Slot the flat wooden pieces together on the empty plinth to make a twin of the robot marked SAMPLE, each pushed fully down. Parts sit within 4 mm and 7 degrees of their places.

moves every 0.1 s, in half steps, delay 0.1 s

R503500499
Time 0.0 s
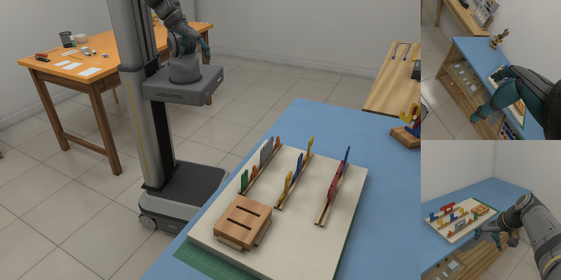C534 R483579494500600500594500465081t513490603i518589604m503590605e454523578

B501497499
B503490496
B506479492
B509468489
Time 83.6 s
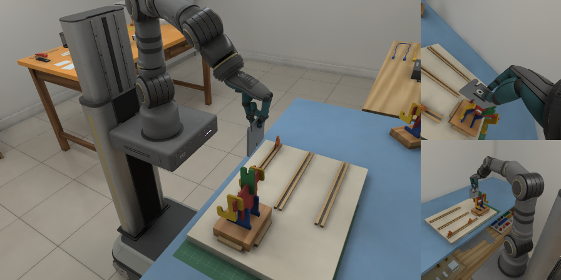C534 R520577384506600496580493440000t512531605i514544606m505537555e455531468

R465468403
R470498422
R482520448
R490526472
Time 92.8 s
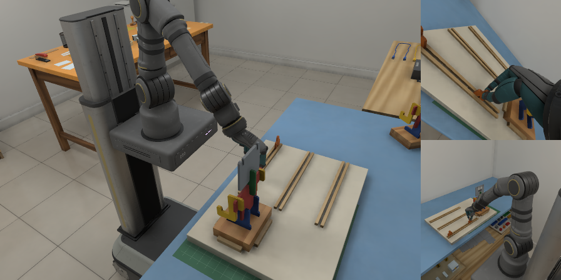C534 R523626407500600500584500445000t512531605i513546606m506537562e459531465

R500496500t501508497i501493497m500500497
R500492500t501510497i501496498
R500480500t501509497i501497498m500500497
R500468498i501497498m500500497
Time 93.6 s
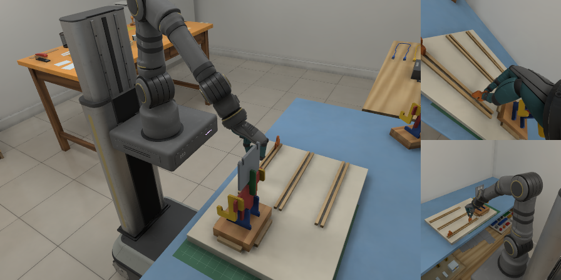C534 R523619407500600500584500445000t512530605i514543605m506537557e457531468

hold
R500496498
hold
hold
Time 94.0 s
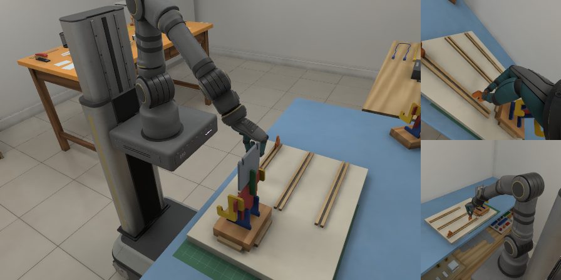C534 R523618407500600500584500445000t512530605i514543605m506537554e456531469

R502478498500502500500
R500454498500508500500
R501426496500520500500
R497410493498534500500
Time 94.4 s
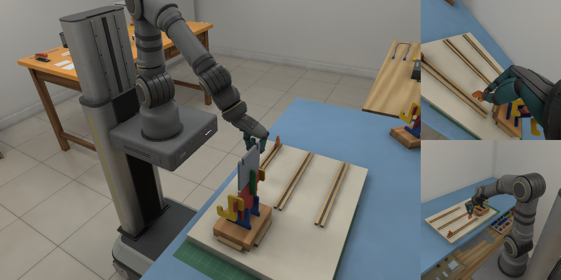C534 R523614407500600500583500444000t512530605i514543605m506537554e455530471

R498406489498544500500
R496410485498548500500
R497416481498550500500
R495422479500550500500
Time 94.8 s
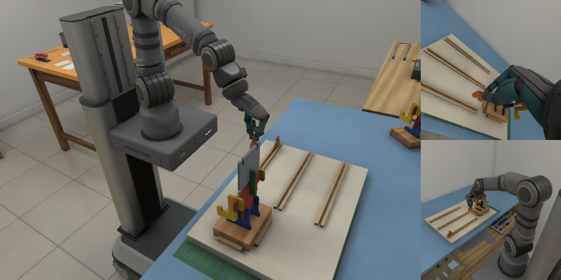C534 R523600406500600500568499427000t512530605i514543605m506537554e451530477

R494428477498552498500
R492432474498552498500
R492438472498552498500
R491440470498552500500
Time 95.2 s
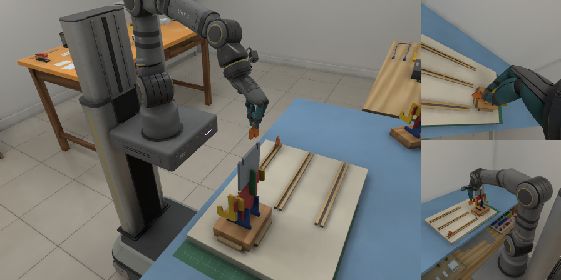C534 R522588402501600499546499411000t512530605i514543605m506537554e452530479

R491444466498552500500
R490448462498550500500
R491452458498550500500
R487456455500550500500
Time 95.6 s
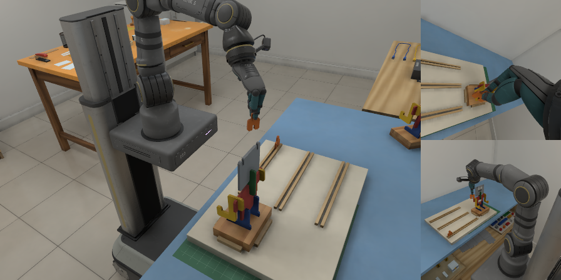C534 R521580397501600498520498402000t512530605i514543605m506537554e454530477

R486460451498550498500t503509497m500501500
R486462449498550498500
R485466445498550500500
R483468443498552500500
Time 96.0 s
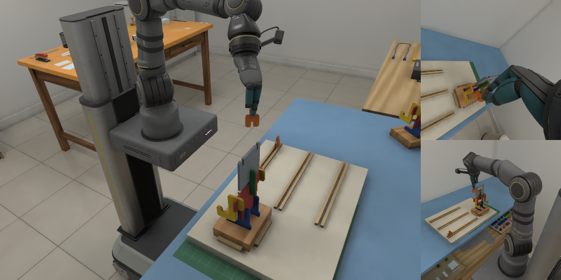C534 R518573390501600498493498400000t513530604i514543605m506538554e457531470

R484470439500550500500
R484470437498550500500
R481470432498550500500e535530419
R480472426498550500500
